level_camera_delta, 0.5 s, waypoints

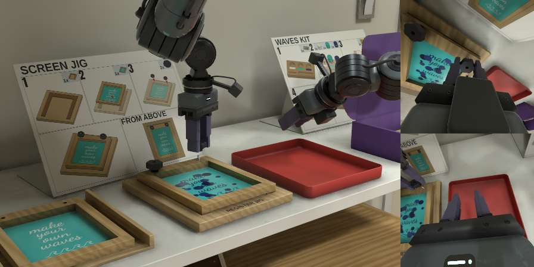R 206 327 1241, -47 62 63, 80 0 60, 34. L -6 372 1220, 0 100 0, 52 0 85, 34. Base. Camera 450, 0 27 96, 100 1 0

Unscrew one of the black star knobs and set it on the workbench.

R500500500 L496491497500583500467 B500500500
